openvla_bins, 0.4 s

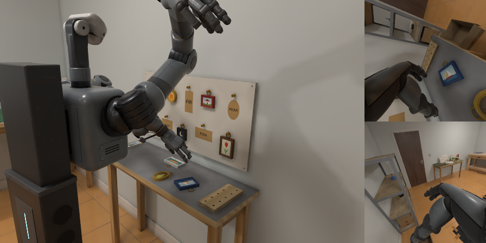R 72 -214 542, 68 68 25, 8 27 -96, 96, tips 17 -10 123, 29 104 124, 6 104 124, -13 40 66. L -12 160 1158, 35 66 67, -73 -26 64, 79, tips 17 1 124, 28 -94 125, 6 -94 124, -13 -40 66. Base. Camera 596, 2 -96 -26

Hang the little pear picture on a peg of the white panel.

128 128 128 128 128 128 255 128 128 128 128 128 128 128 128 128 128 128 128 91 148 147 92 127 173 210 128 128 128 128 128 128 128 128 128 128 128 128 128 128 128
